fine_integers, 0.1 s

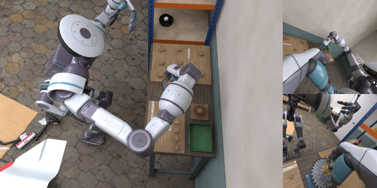R 638 34 951, 0 0 -100, -60 80 0, 42, tips 21 25 154, 34 88 155, 9 87 155. L 296 269 1151, -40 -86 -32, -92 35 20, 119, tips 21 14 152, 30 -130 154, 6 -130 154. Base. Camera 604 -826 2341, -9 47 -88, 99 14 -2
63841,3360,95094,9919,-29774,-10,4234,2142,2452,15362,3398,8768,15519,870,8685,15475,29587,26901,115080,12088,-15196,6280,11900,2137,1358,15191,2994,-12966,15358,581,-13017,15447,0,0,0

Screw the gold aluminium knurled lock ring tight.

63853,3332,95065,9921,-29772,-12,4006,2152,2676,15306,3394,8548,15465,870,8434,15424,29594,26912,115070,12088,-15195,6279,11900,2134,1350,15194,2995,-12957,15361,581,-13008,15449,-4,2,-1
